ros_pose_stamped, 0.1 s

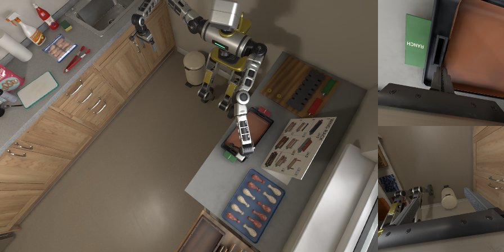R 308 -458 282, 0 0 -100, 0 -100 0, 110. L 546 466 25, -1 0 -100, -100 8 1, 3. Base. Camera 858 397 1281, -21 -26 -94, -58 81 -9
right_pose: {position: {x: 0.3080, y: -0.4581, z: 0.2822}, orientation: {x: 1.000, y: 0.000, z: 0.000, w: 0.001}}
right_gripper: {position: 0.1100}
left_pose: {position: {x: 0.5460, y: 0.4656, z: 0.0254}, orientation: {x: 0.679, y: -0.734, z: -0.004, w: 0.005}}
left_gripper: {position: 0.0026}
base: {forward: 0.0000, left: 0.0000, turn_left: 0.000}

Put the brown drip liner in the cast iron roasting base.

right_pose: {position: {x: 0.3079, y: -0.4581, z: 0.2821}, orientation: {x: 1.000, y: 0.000, z: 0.000, w: 0.001}}
left_pose: {position: {x: 0.5459, y: 0.4652, z: 0.0257}, orientation: {x: 0.679, y: -0.734, z: -0.005, w: 0.003}}
left_gripper: {position: 0.0000}
base: {forward: 0.0001, left: 0.0000, turn_left: 0.000}
